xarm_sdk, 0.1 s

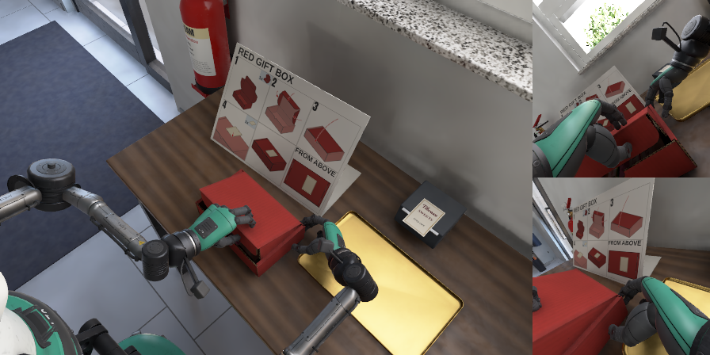R 593 -172 44, -22 74 -64, 96 29 0, 46, tips 15 17 125, 24 79 125, 6 77 125, -10 40 66, -21 39 60. L 494 -76 110, 54 -8 -84, -83 12 -54, 31, tips 15 -25 124, 24 -70 125, 6 -71 125, -10 -41 60, -22 -41 54. Base. Camera 219 -409 925, 42 39 -82, 64 -77 -3
right.set_servo_cartesian([592.7, -172.0, 44.4, -179.8, -50.3, 106.6])
right.set_gripper_position(403)
right.move_thumb(14.8, 17.3, 124.6)
right.move_index(23.7, 79.0, 125.1)
right.move_middle(6.2, 76.7, 125.1)
right.move_ring(-9.8, 40.3, 66.4)
right.move_little(-21.5, 39.0, 59.5)
left.set_servo_cartesian([493.6, -76.0, 110.1, -147.0, -0.1, -98.3])
left.set_gripper_position(271)
left.move_thumb(14.6, -24.7, 123.5)
left.move_index(23.5, -70.0, 124.9)
left.move_middle(6.5, -70.6, 124.6)
left.move_ring(-9.8, -40.8, 59.6)
left.move_little(-21.5, -40.6, 54.0)
base.move(0.0, 0.0, 0.0)

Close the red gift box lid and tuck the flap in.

right.set_servo_cartesian([592.0, -171.4, 44.1, -179.8, -50.3, 106.9])
right.set_gripper_position(374)
right.move_thumb(14.9, 17.5, 124.6)
right.move_index(23.7, 72.2, 125.2)
right.move_middle(6.2, 76.0, 125.0)
right.move_ring(-10.6, 40.4, 66.0)
right.move_little(-21.2, 39.1, 59.1)
left.set_servo_cartesian([488.4, -75.1, 104.7, -153.5, 0.0, -98.2])
left.set_gripper_position(235)
left.move_thumb(14.6, -26.6, 123.6)
left.move_index(23.5, -68.7, 124.8)
left.move_middle(6.4, -69.4, 124.0)
left.move_ring(-9.9, -40.6, 59.5)
left.move_little(-21.5, -39.5, 55.0)
base.move(0.1, 0.0, 0.0)
